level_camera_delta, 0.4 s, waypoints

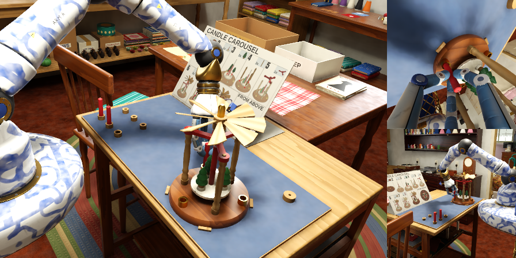R 79 516 735, 5 88 -47, 12 -47 -87, 9, tips 0 -12 146, 12 5 146, -11 6 146. Base. Camera 606, 4 52 85, 100 -9 0

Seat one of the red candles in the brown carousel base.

R500509501500500500491t500508496i486493492m515494492 B500500500
